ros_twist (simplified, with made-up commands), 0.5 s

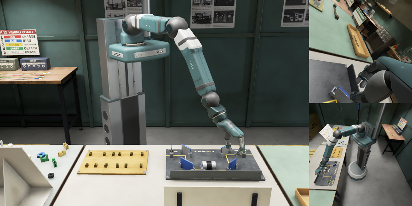R 742 36 106, 9 -5 -100, 99 10 8, 20, tips 15 29 124, 21 64 125, 4 64 125. Base. Camera 1389 -855 728, -75 56 -35, 60 80 -2

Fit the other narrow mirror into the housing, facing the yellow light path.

twist: {linear: {x: 0.000, y: 0.001, z: 0.058}, angular: {x: 0.00, y: 0.00, z: 0.00}}
gripper: {position: 0.020}
thumb: {thumb_x: 0.000, thumb_y: 0.000, thumb_z: 0.000}
index: {index_x: 0.000, index_y: 0.000, index_z: 0.000}
middle: {middle_x: 0.000, middle_y: 0.000, middle_z: 0.000}
cmd_vel: {linear: {x: 0.000, y: 0.000}, angular: {z: 0.000}}
